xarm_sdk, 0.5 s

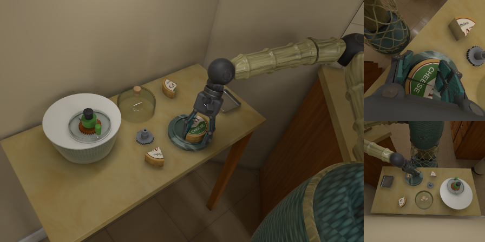R 554 20 870, -24 36 -90, 84 55 0, 63. Camera 75 480 1621, 53 -43 -73, -50 -86 14
arm.set_servo_cartesian([554.4, 19.8, 869.7, -180.0, -25.4, 123.3])
arm.set_gripper_position(477)

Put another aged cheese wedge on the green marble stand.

arm.set_servo_cartesian([553.4, 20.4, 916.2, -180.1, -25.4, 123.4])
